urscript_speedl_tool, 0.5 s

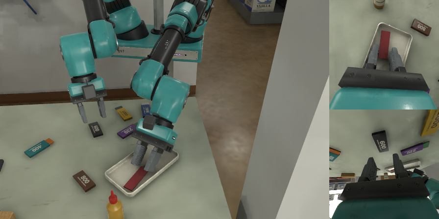R -207 509 668, 17 93 -34, 90 -1 43, 42. L -56 541 511, -39 66 -64, -86 0 51, 29. Camera 1421, 0 59 81, 100 1 0

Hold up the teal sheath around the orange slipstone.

speedl(in_tool([0.000, -0.117, 0.011, 0.35, 0.03, 0.75]), a=5) # right
rq_move(141) # right
speedl(in_tool([0.046, -0.001, -0.052, 0.00, 0.00, 0.00]), a=5) # left
rq_move(177) # left
